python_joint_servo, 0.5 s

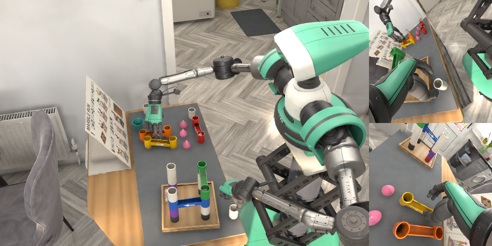R joints 65 51 -57 65 105 -75 -74, 568 -307 823, 0 0 -100, 23 97 0, 38, tips 15 20 124, 24 73 126, 6 74 125, -10 40 66, -21 39 59. L joints 65 77 -79 131 91 -46 -35, 344 149 824, 0 0 -100, -17 98 0, 46, tips 15 -16 124, 24 -77 125, 6 -78 125, -10 -41 66, -22 -39 59. Torso joints 225. Base. Camera 647 967 1942, -12 -76 -64, -98 19 -4
right.servo_j([1.141, 0.890, -0.986, 1.132, 1.827, -1.309, -1.295])
right.gripper.move(0.038)
right.move_thumb(0.015, 0.020, 0.124)
right.move_index(0.024, 0.073, 0.126)
right.move_middle(0.006, 0.074, 0.125)
right.move_ring(-0.010, 0.040, 0.066)
right.move_little(-0.021, 0.039, 0.059)
left.servo_j([1.129, 1.345, -1.374, 2.280, 1.583, -0.804, -0.617])
left.gripper.move(0.046)
left.move_thumb(0.015, -0.016, 0.124)
left.move_index(0.024, -0.077, 0.125)
left.move_middle(0.006, -0.078, 0.125)
left.move_ring(-0.010, -0.041, 0.066)
left.move_little(-0.022, -0.039, 0.059)
torso.move(0.225)
base.move(0.000, 0.000, 0.000)

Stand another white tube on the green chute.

right.servo_j([1.081, 0.838, -0.990, 1.057, 1.807, -1.256, -1.363])
right.move_index(0.024, 0.073, 0.125)
right.move_middle(0.006, 0.074, 0.126)
right.move_ring(-0.010, 0.039, 0.065)
right.move_little(-0.021, 0.039, 0.060)
left.move_middle(0.006, -0.077, 0.125)
left.move_little(-0.021, -0.039, 0.059)
